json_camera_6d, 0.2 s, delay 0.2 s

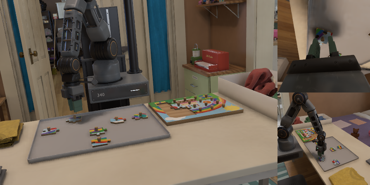R -273 66 1235, 10 96 26, 64 14 -75, 27. Base. Camera 424, -9 -96 -26
{"arm": {"position": [-0.273, 0.066, 1.235], "rotation": [0.760, -0.240, 0.604, 0.643, 0.142, -0.753], "gripper": 0.027}, "base": [0.000, 0.000, 0.000]}

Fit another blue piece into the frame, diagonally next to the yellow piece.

{"arm": {"position": [-0.281, 0.077, 1.236], "rotation": [0.759, -0.231, 0.609, 0.646, 0.144, -0.750], "gripper": 0.027}, "base": [0.000, 0.000, 0.000]}
